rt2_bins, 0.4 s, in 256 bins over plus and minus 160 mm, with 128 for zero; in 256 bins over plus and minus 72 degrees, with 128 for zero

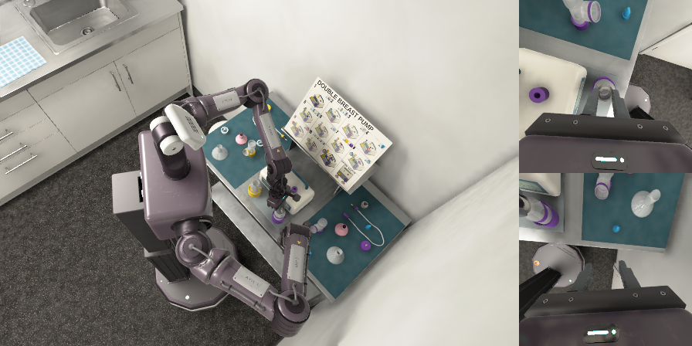R 430 -198 172, 20 0 -98, 64 -75 13, 49. L 434 0 122, 14 -25 -96, -76 -64 5, 24. Base. Camera 130 -477 1553, 15 42 -90, 98 -21 7

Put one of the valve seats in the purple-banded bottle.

0 130 129 132 130 127 128 142 128 128 134 128 128 128 165 128 128 128
